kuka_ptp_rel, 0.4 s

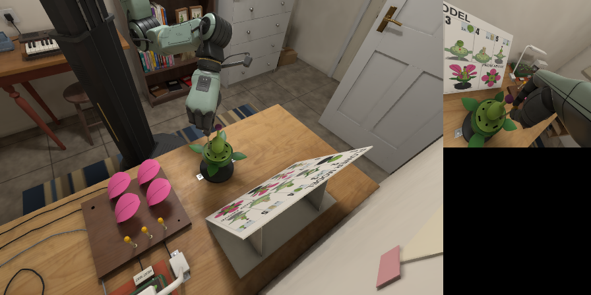R joints 28 10 103 -35 -93 56, 479 -342 1030, 0 -5 -100, -5 -100 5, 0, tips 19 42 148, 22 68 150, 8 54 75, -13 52 67. Torso joints 829. Base. Camera 591 -754 1470, -10 62 -78, 98 21 4

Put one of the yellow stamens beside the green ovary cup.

PTP_REL {A1 0.01, A2 -0.41, A3 -1.22, A4 0.04, A5 1.33, A6 0.94}
GRIP(0.5)
